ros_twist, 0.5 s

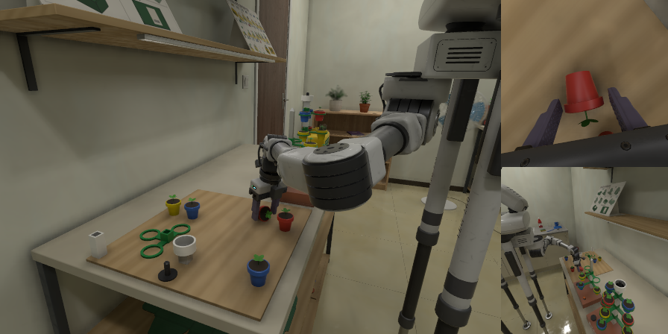R 592 12 35, 16 -10 -98, -51 -86 0, 64. Base. Camera 329 758 434, 37 -88 -30, -92 -39 1

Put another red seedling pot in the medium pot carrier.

twist: {linear: {x: 0.000, y: 0.000, z: 0.026}, angular: {x: 0.00, y: 0.00, z: 0.00}}
gripper: {position: 0.045}
cmd_vel: {linear: {x: 0.000, y: 0.000}, angular: {z: 0.000}}
